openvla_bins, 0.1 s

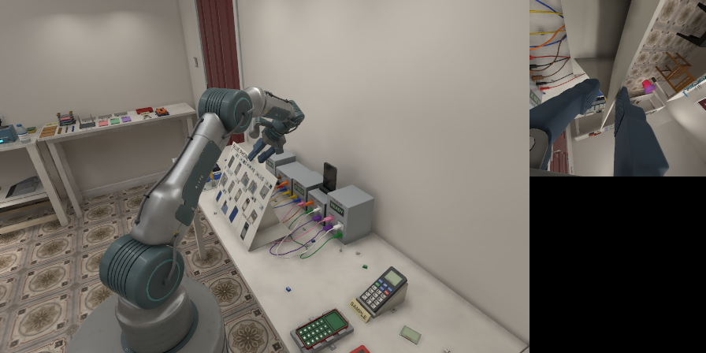R -50 -78 1219, -58 57 58, -79 -22 -57, 30. Base. Camera 776, -5 -88 -47

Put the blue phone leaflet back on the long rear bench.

132 123 122 128 128 128 85 128 128 128
